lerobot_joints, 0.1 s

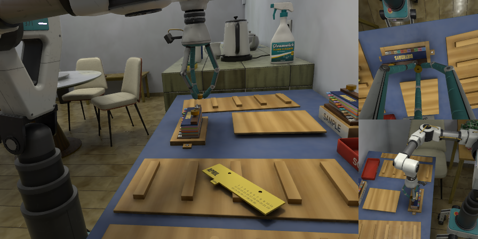R joints 101 -3 -87 79 -87 94 -156, 453 206 902, 0 0 -100, 51 86 0, 18, tips 0 -15 199, 13 7 199, -14 8 199. Torso joints 253. Camera 606 -539 1084, -27 91 -32, 96 26 -8
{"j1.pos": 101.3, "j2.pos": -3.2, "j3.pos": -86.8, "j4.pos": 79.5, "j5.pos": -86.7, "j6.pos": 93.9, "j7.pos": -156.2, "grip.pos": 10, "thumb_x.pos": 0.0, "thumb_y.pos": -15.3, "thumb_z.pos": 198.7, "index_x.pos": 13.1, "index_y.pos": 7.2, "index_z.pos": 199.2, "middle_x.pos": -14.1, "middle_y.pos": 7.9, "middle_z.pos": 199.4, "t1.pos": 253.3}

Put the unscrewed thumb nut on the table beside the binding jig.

{"j1.pos": 101.8, "j2.pos": -6.7, "j3.pos": -87.3, "j4.pos": 73.4, "j5.pos": -86.8, "j6.pos": 93.3, "j7.pos": -135.2, "grip.pos": 2, "thumb_x.pos": 0.0, "thumb_y.pos": -9.9, "thumb_z.pos": 197.3, "index_x.pos": 3.2, "index_y.pos": 3.7, "index_z.pos": 196.2, "middle_x.pos": -3.7, "middle_y.pos": 2.8, "middle_z.pos": 196.1, "t1.pos": 253.3}
